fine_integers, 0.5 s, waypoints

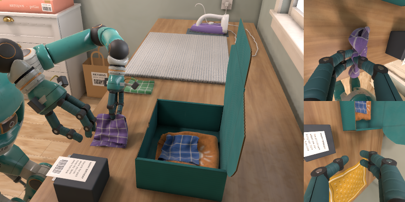R 576 -201 991, 64 1 -77, 77 2 64, 24, tips 0 -21 145, 12 20 147, -12 20 147. L 533 90 835, 0 -42 -91, -1 -91 42, 0, tips 0 5 145, 12 -9 147, -12 -7 147. Base. Camera 848 -644 1382, -20 83 -53, 97 23 0
57616,-20115,99061,18029,18395,6627,2431,0,-2148,14543,1151,2000,14664,-1152,1988,14683,53260,9034,83520,27056,-79,-4,0,0,511,14535,1152,-933,14675,-1151,-728,14690,0,0,0

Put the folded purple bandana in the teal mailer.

57621,-20114,99049,18031,18395,6624,2450,0,-2125,14538,1151,2044,14676,-1151,1976,14688,53675,7879,93513,25977,283,66,0,0,-2550,12486,1152,1595,13396,-1151,1820,13329,17,-1,0
